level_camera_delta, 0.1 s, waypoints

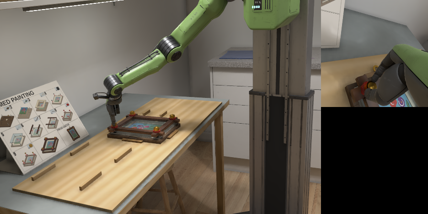R -255 564 1619, 3 100 1, -26 -1 97, 8, tips 18 30 124, 15 63 125, 7 43 68, -10 41 61. Base. Camera 648, -2 30 95, 100 7 0

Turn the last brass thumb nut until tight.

R501503501507448487503t499498500i500503500m500500500r500500499 B500500500
